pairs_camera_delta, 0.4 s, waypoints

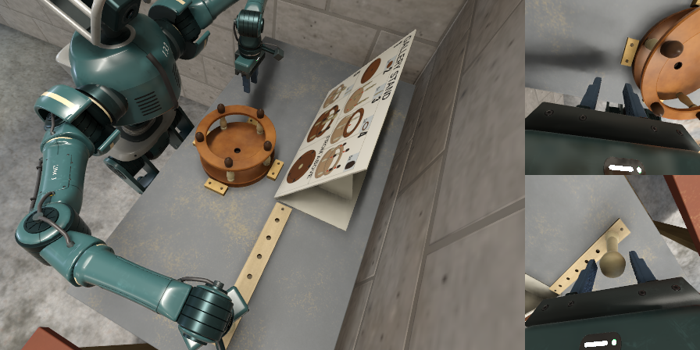R -85 293 575, -4 49 87, -82 48 -30, 58. L -39 -298 936, -3 49 87, -44 78 -45, 40. Base. Camera 820, 2 -49 -87

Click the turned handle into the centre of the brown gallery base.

R: position x=+1 y=+0 z=+0 grip=-40 | L: position x=+0 y=+0 z=+1 rotation rx=-0.4 ry=+0.2 rz=-0.4 | base forward=+0 left=+0 turn_left=+0.0
